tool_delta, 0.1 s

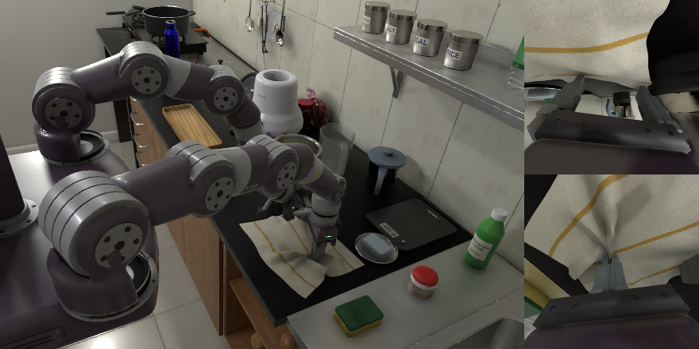R 191 776 769, 1 100 0, -16 0 99, 4. L 181 750 931, 66 67 34, -29 -19 94, 93. Base. Camera 789, 3 57 82, 100 -6 0

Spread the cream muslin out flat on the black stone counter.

R501491503501500500502 L500500500500500500501 B500500500
